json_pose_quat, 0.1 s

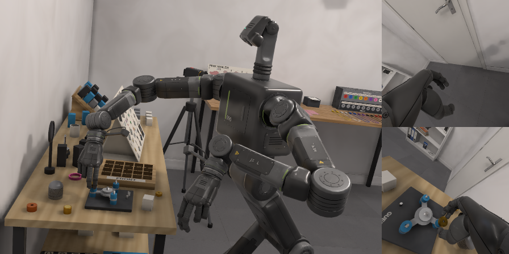R 541 -102 67, 0 -1 -100, 36 93 -1, 30, tips 15 24 124, 24 69 125, 6 69 126, -10 41 66, -21 39 59. L 359 322 133, 0 0 -100, -81 -59 0, 45, tips 15 -17 124, 24 -77 126, 7 -76 126, -10 -40 66, -22 -39 60. Base. Camera 832 1214 690, -42 -87 -27, -91 40 14
{"right": {"position": [0.541, -0.102, 0.067], "rotation": [0.001, -0.181, -0.983, 0.004], "gripper": 0.030, "thumb": [0.015, 0.024, 0.124], "index": [0.024, 0.069, 0.125], "middle": [0.006, 0.069, 0.126], "ring": [-0.010, 0.041, 0.066], "little": [-0.021, 0.039, 0.059]}, "left": {"position": [0.359, 0.322, 0.133], "rotation": [0.000, 0.892, -0.453, 0.000], "gripper": 0.045, "thumb": [0.015, -0.017, 0.124], "index": [0.024, -0.077, 0.126], "middle": [0.007, -0.076, 0.126], "ring": [-0.010, -0.040, 0.066], "little": [-0.022, -0.039, 0.060]}, "base": [0.000, 0.000, 0.000]}

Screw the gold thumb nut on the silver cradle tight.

{"right": {"position": [0.540, -0.100, 0.067], "rotation": [0.001, -0.056, -0.998, 0.000], "gripper": 0.029, "index": [0.023, 0.069, 0.125], "middle": [0.006, 0.069, 0.125], "ring": [-0.010, 0.040, 0.065]}, "left": {"position": [0.358, 0.322, 0.133], "index": [0.024, -0.076, 0.125], "middle": [0.007, -0.076, 0.125], "ring": [-0.010, -0.041, 0.066], "little": [-0.021, -0.039, 0.060]}}
